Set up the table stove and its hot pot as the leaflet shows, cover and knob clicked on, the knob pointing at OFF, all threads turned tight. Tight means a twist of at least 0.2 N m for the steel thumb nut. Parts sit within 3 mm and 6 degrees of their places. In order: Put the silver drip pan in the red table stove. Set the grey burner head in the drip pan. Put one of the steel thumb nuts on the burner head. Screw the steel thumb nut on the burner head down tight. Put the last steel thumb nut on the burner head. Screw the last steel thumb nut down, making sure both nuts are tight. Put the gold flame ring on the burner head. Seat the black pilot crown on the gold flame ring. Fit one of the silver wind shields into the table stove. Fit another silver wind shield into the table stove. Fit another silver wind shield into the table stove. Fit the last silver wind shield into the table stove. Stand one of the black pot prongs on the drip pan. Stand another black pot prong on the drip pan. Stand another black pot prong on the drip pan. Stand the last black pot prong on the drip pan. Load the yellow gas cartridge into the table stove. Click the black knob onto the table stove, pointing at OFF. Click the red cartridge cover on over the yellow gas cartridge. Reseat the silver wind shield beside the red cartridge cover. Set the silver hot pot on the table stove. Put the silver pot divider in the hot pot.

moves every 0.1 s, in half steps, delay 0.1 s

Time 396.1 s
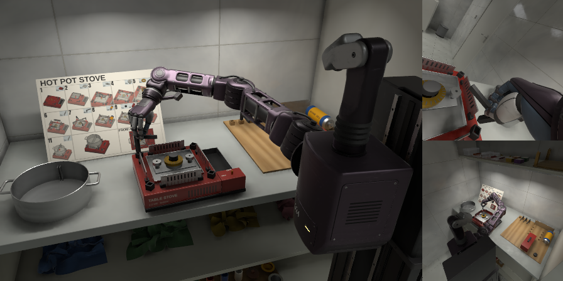C529 R451631491489596474456472415001t513533604i519548605m505547605r492535547l482535543e527602508

hold
hold
R504500499503500505500
R507502498506500513500
R513504500512500521500
R515506499516500528500
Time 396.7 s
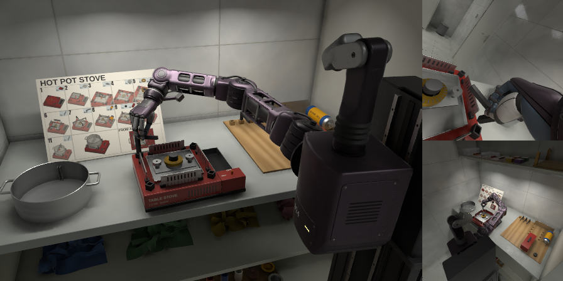C529 R452632491484596477457472414001t513533604i519548605m505547605r492535547l482535543e532604510

R517508499517500531500
R517508499515500530500
R515506499513498530500
R513508500512498527500t504537476r499501500
R509510499509500518500
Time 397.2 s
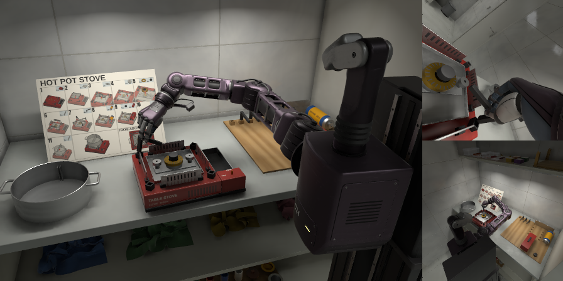C529 R454634492461591489464474411001t513533604i519548605m505547605r492535547l482535543e543607514

R504512499
R503510499501500503500
hold
R504500499
R506498500
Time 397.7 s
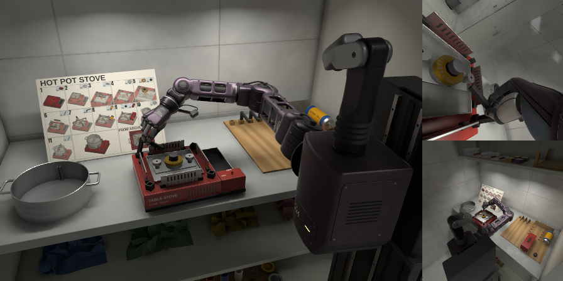C529 R455636492453588493466475409001t512534604i519548605m505547605r491536547l482535542e547609515

R508500501
R508500501
R506500500501500496500
R501500498502500492500
R494498494505500485500
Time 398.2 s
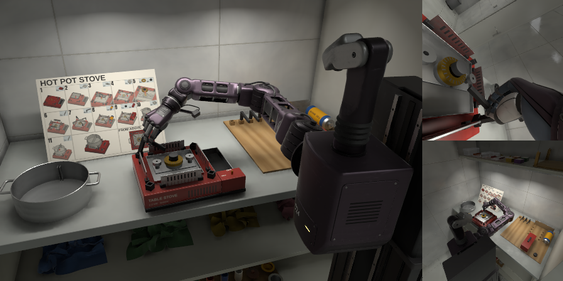C529 R457637493454589493466475409001t512533604i519547605m505548605r491536547l482535542e547609515

R486498491509500478500
R482498492511500474500
R482498492509500473500
R484500493507500477500
R487502494508500482500
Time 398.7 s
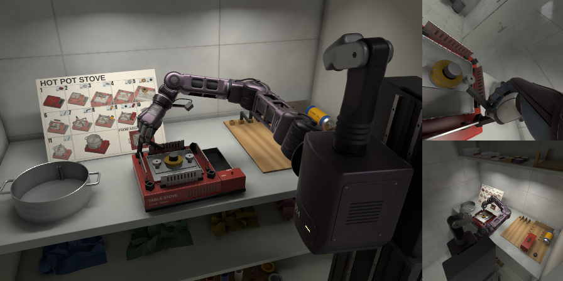C529 R454636492473596499463489408001t512534604i519547605m505548605r491536547l482535542e536605512

R491504495506500489500
hold
R498506499501500498500
hold
hold
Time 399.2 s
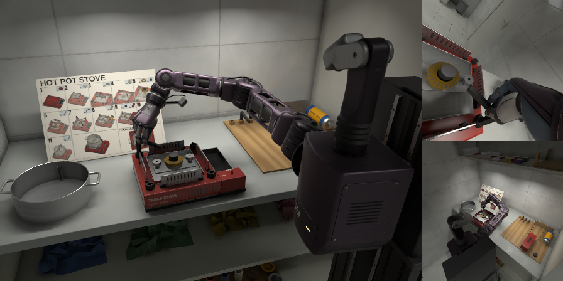C529 R453635491479598502462494408001t512534604i519547605m505548605r491536547l482535542e533604511

hold
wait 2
R500494500e496508499
R500482500
R499474497504502501500
R499470496511504504500
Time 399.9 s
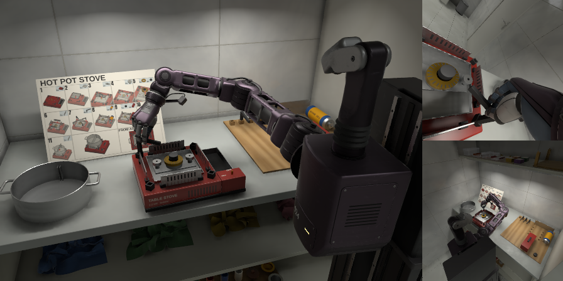C529 R452634492479598503462494408001t512534604i519547605m505548605r491536547l482535542e533605510

R502482494521506507500
R500492494525506508500t506536477
R499498496522504505500
R499500496514504502500
R501500498508502502500
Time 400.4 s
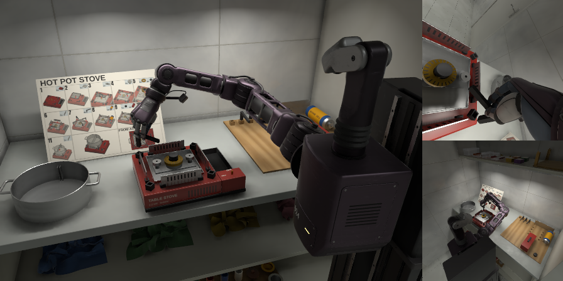C529 R452631491475595521457509410002t512533604i519547605m505548605r491536547l482535542e533603511

hold
hold
hold
R501498496
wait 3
R502504492504498501500
R504510489507498504500
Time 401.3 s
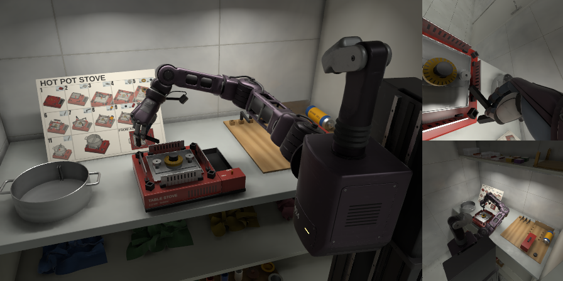C529 R452631491475594522457510410002t512533604i519547605m505548605r491536547l482535542e534604511

R505516485511498506500
R506518483513496506500
R505518485509496505500
R504514493
R503508497
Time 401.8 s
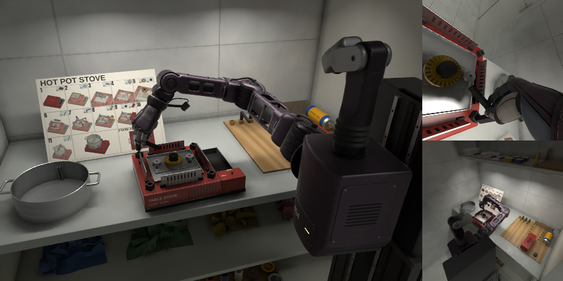C529 R453635488470591529459515410002t512533604i519547605m505548605r491536547l482535542e536605512

R501504496
R502500492
R504498489502500501500
R506498487
R506500487500500500500
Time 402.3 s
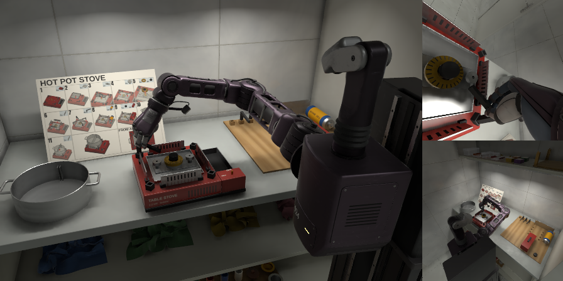C529 R453636487470590530459516410002t512533604i519547605m505548605r491536547l482535542e536605512

R502500492496500499500
R501500498492500498500
R498500506485500495500
R496498513477500493500
R493498516474500489500
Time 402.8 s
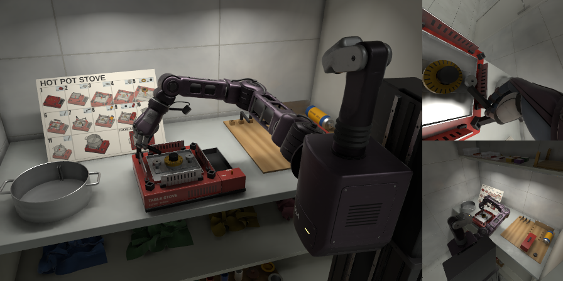C529 R454636487472593522459509409001t512533604i519548605m505548605r491536547l482535542e536606512

R492500518476500490500i496478488m499479486
R493502516478500491500
R496504513482500492500
R496504507
R497504501496500499500i495479489m499480488
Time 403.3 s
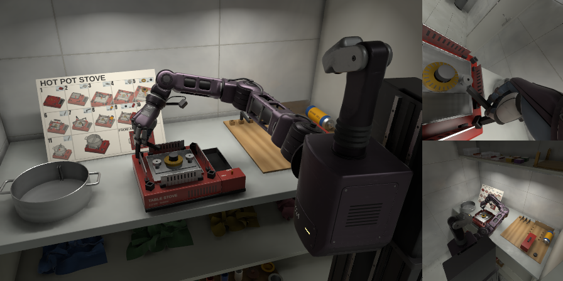C529 R452636490479598504459495409001t512533604i520547605m504547604r491536547l482535542e533605511

R500504500
hold
Ri495481490
hold
hold
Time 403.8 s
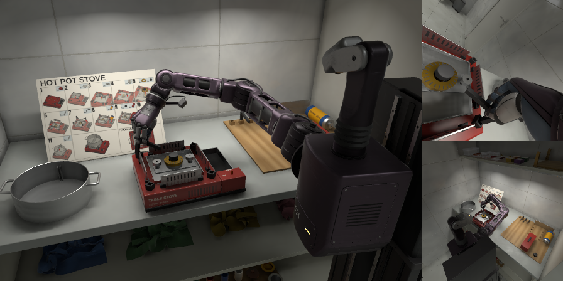C529 R452636491478598503460494409001t512533604i520547605m506547604r491536547l482535542e533605511

hold
R501492498
R501480498
R500472494506504500500
R501474490514508502500
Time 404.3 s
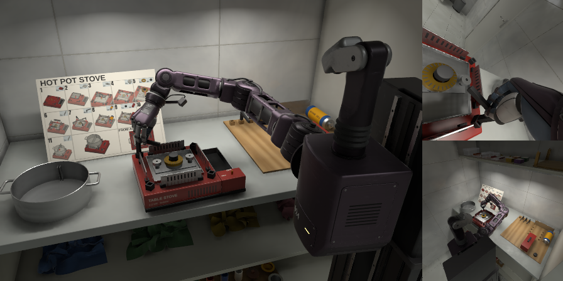C529 R452634491479598503459494409002t512533604i520547605m506547605r491536547l482535542e533605511

R505482485523510507500
R505492485525512508500i495480489m498479487
R504498487521510507500
R501500490515508505500
hold
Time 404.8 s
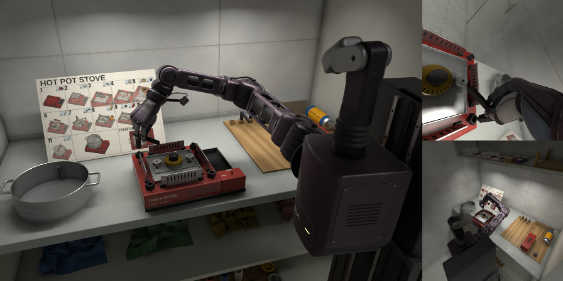C529 R452631489475595521452507413002t512533604i521546605m505547605r491536547l482535542e535604511

R501496496
hold
hold
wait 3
R501506498506498502500
R501512498510496501500
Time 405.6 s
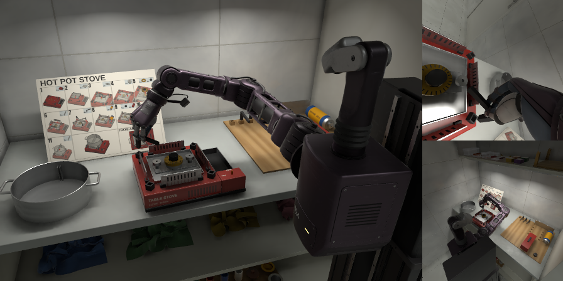C529 R452631488475593525450509414001t512533604i521546605m505547605r491536547l482535542e535604511

R503516499516494503500
R503518497518492504500
R503518499514494502500
R501516498506498500500
R501510498
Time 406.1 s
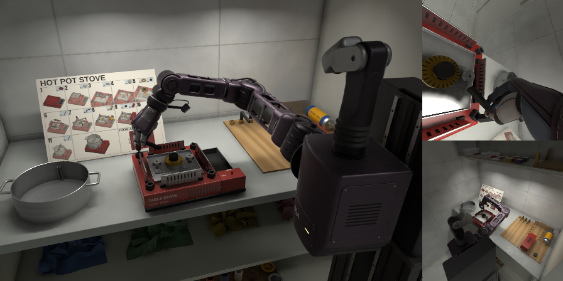C529 R452635489471589534454519413001t512533604i521546605m505547605r491536547l482535542e535605512

R501504496
R505502491
R506500487
R505500485t507537476
R505500485
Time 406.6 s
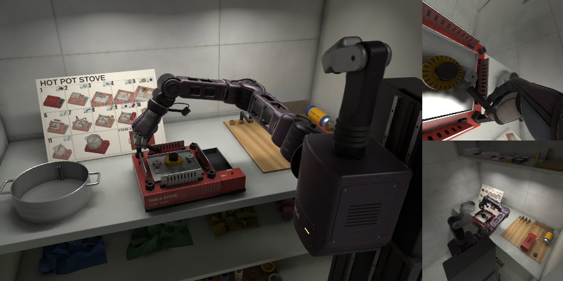C529 R453637487471589535454519413001t512533604i521546605m505547605r491536547l482535542e536606512

R504500489498500499500
R503500497492500498500
R498498506485500495500
R496496511478500491500
R493496516474500489500
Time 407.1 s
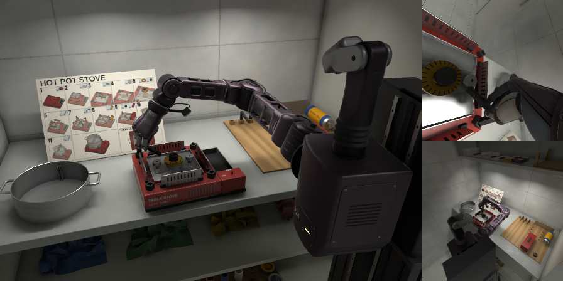C529 R453637486473591530454515412001t513533604i521546605m505547605r491536547l482535542e536606512

R492498518473500491500e491494495
R492500518477500493500e493492496
R496498513481500494500
R498496506
hold
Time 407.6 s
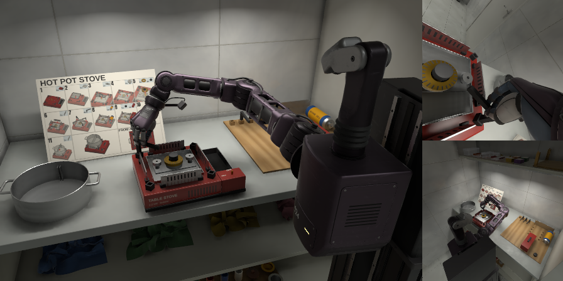C529 R452637490480598509455499411001t513533604i521546605m505547605r491536547l482535542e533604511

R503498499500500500500
hold
hold
hold
hold
hold
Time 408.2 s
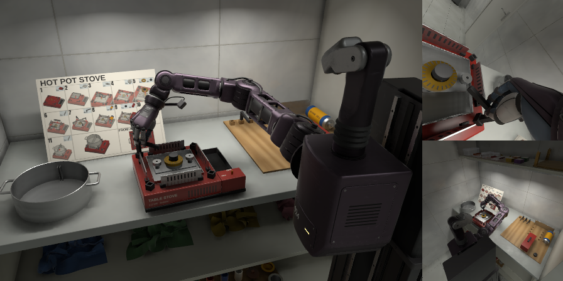C529 R452637490481598508455499411001t513533604i521546605m505547605r491536547l482535542e533605511

R501504498
R500510500498500499500
R500514500
R502512501498500499500
R502506501
hold
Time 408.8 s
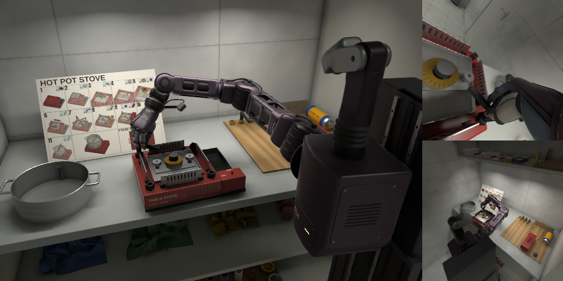C529 R452639491481598507455498411001t513533604i521546605m505547605r491536547l482535542e533605511

hold
hold
R499502497t503521491i497489495m499489494
Rt499500500i500499500m500499500
R501502498t500498500i500502500m500502500
Rt500497499i500505500m500505500
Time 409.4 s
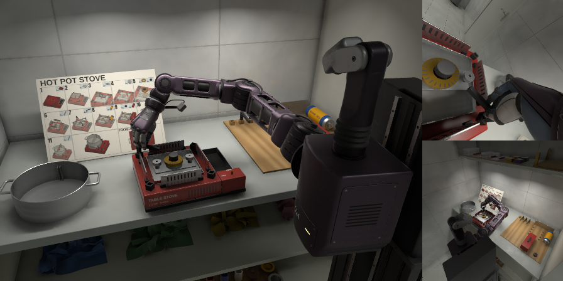C529 R452639491481598507455498411005t512530605i521547605m505548605r491536547l482535542e533605511

Rt500493500i501508500m500508500r500500501l500500501
Rt500493500i499508500m500507500r500498505l500498504
Rt500495500i499504500m500503500r500499503l500499503
Rt500499500r500498505l501498505
Rr500499504
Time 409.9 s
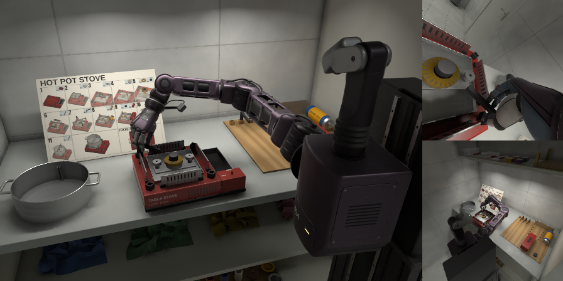C529 R452640491481598507455498411020t512523604i520555605m505555605r491535551l481534546e533605511

Ri500499500l501499503
hold
Rr500500501l500500501
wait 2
R501486498t500499500i500502500m500501500
R504472501
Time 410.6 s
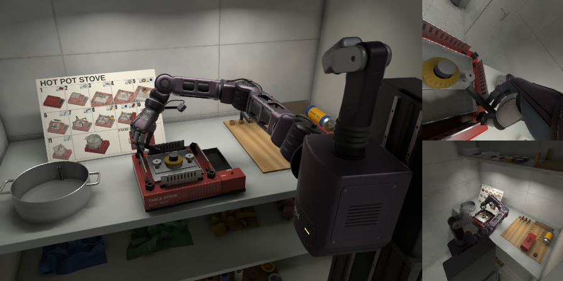C529 R452639491481598507455498411019t512524605i520555605m505555605r491534555l482533550e533605511

R522470518500506500500
R542478539501512503500
R567490564503516505500
R585502582503520505500
R591510589503524505500
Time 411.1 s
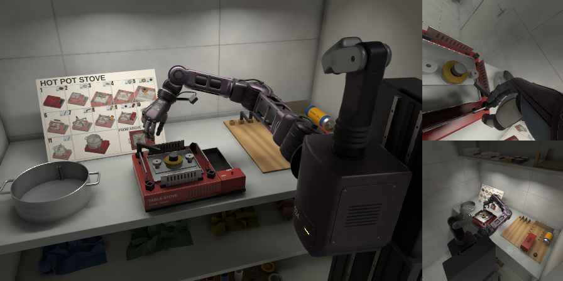C529 R462635501479597510447497415021t512523605i520556605m505556605r491534555l482533550e542607514

R591512589503524505500
R591512589503524505500e595524506
R590512591503524505500e595506499
R590510591505524504500e590484496
R592510591505524504500e589470491
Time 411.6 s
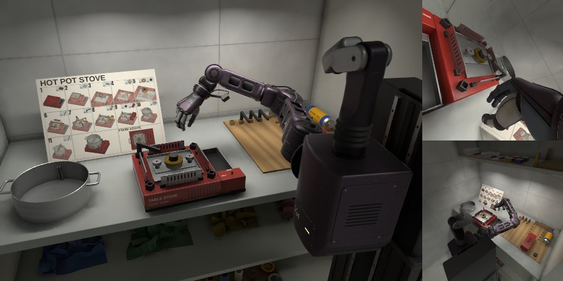C529 R488638528477596517429496430021t512523605i520556605m505556605r491534555l482533550e572614516

R591510589505524504500e578474488
R589508588505524504500e563490487
R590510591505524504500e551504485
R590512591505524504500e540508488
R590512591507524504500
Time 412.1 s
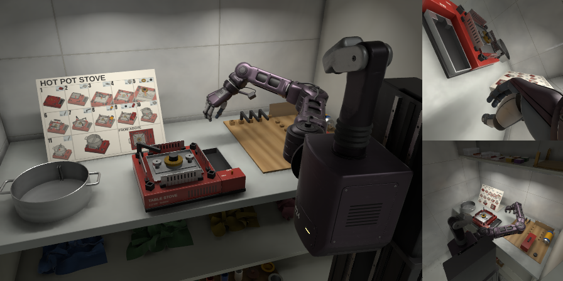C529 R512641552478594526416495447021t512523605i520556605m505556605r491534555l482533550e588611512

R588512590507524504500
R585512587506524502500e515492494
R579510581506522502500e503490499
R565506565506518500500e496494501
R549504550504514501500
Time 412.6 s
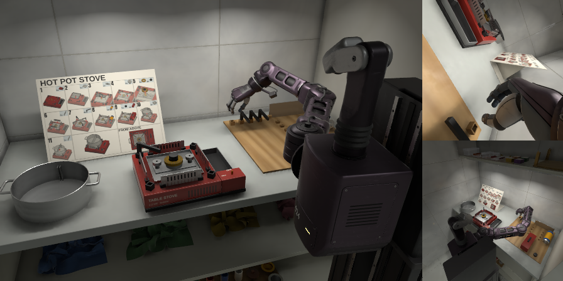C529 R532643573480592534407494463021t512523605i520556605m505556605r491534555l482533550e592611511

R532502536504512501500
R524502525
R513500513503504499500
hold
hold
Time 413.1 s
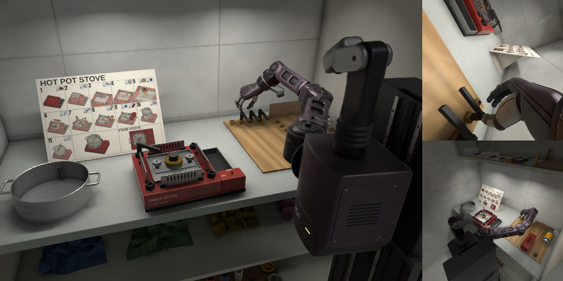C529 R539644581482591537405494469021t512523605i520556605m505556605r491534555l482533550e590611512

hold
hold
hold
R497500497
R495500496
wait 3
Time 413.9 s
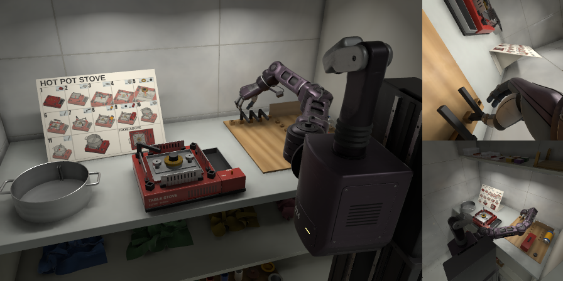C529 R539644580482591537405494469021t512523605i520556605m505556605r491534555l482533550e590611512

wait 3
R497508497
R497518497
R499528496499500497500
R499532496
R499526497499502497500
R499516497
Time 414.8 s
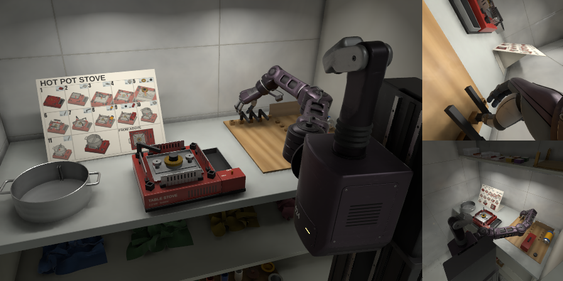C529 R539650580484592536405495470021t512523605i520556605m505556605r491534555l482533550e590614512

R499508496501500498500
hold
hold
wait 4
Rt500506500i500496500m500496500
hold
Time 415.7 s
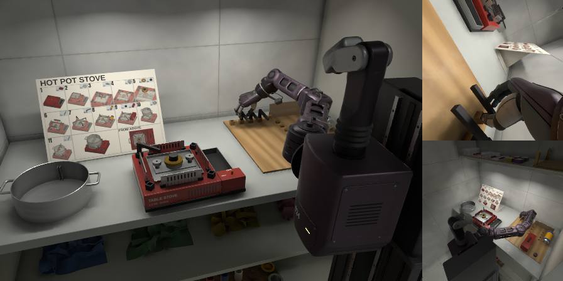C529 R539652580485592536405496470019t512524605i520556605m505555605r491534555l482533550e590615512

Ri500496500m500496500
Rt500505500i500495500m500495500
Rt500505500
Rt500505500i500495500m500495500
Rt500500499i500495500m500497500
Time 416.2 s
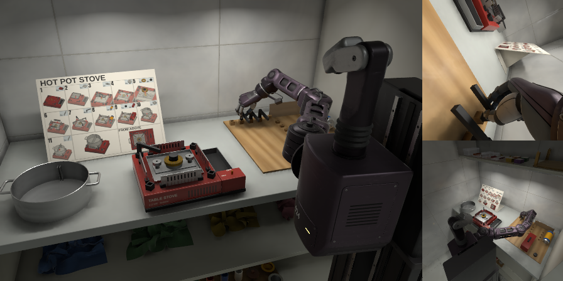C529 R539652580485592536405496470006t513530605i520549605m505549605r491534555l482533550e590615512

Ri500496500m500500499
Rt502518493i498493497m500493496r500500499
Rt504534483i497487493m499486492r500500498l501501498
Rt507542474i496482490m499481489
Rt507539474i495481489m499481488r500500498
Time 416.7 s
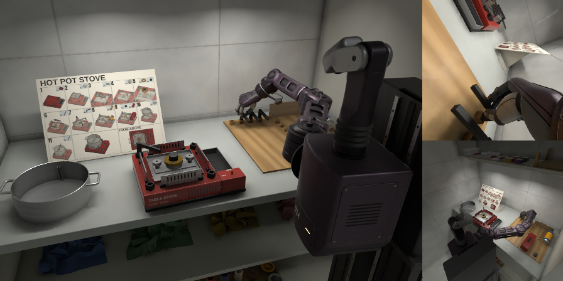C529 R539652580485592536405496470002t512533604i521547605m504548605r491534554l482533549e590615512

Rt507538475m499480488r500500498l500500498
Ri496479489r500500498
Rt506537475i495480490r500500498l500500498
hold
Rr500500498l500501498
hold
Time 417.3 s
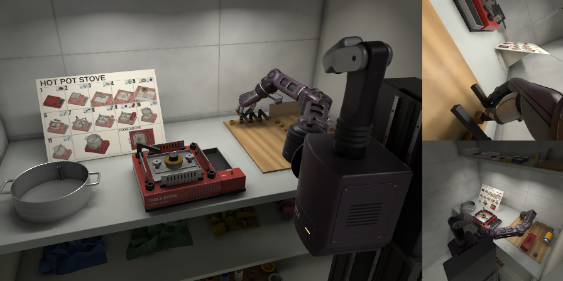C529 R539652580485592536405496470002t513534604i520548605m506548605r491534550l482534545e590615512

hold
Rr500501498l500501498
R497490497
R497478497
R499464496
R499454496t506537476i496479489m498479487r500501499
R487452483499504497500
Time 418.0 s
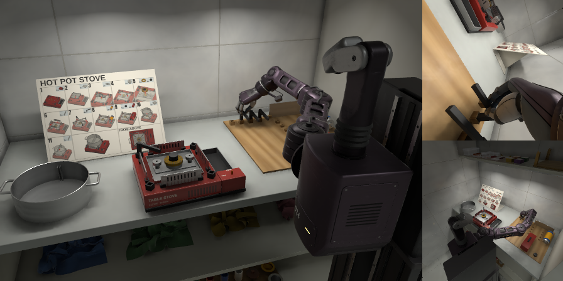C529 R539647580485592536405496470002t513534604i520548605m506548605r491535548l481535543e590612512

R466458455497512495500
R446466428494522494500e542460482
R430474406492530493500
R421482394490532492500
R418484391488532492500
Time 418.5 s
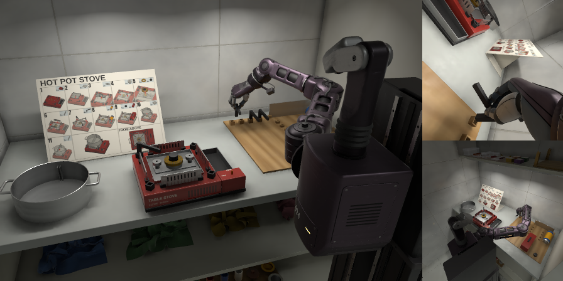C529 R527638565496594534401500487001t513534604i519548605m504547605r492536547l481535543e598600508

R418484391488534492500
R418484391487534494500
R418484391487532494500
R418484391485532495500
R421484394485534495500
